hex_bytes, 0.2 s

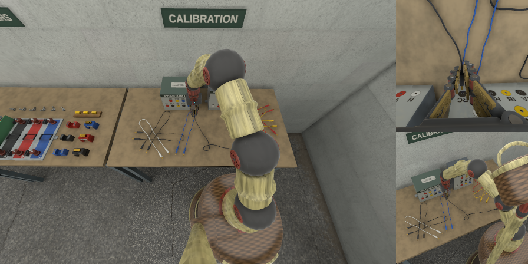R -22 858 601, 1 100 0, -100 1 -1, 9. Base. Camera 925, 0 89 46, 100 0 0

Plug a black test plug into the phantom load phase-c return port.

7E980381C7FD7FE7F1FFF800800800
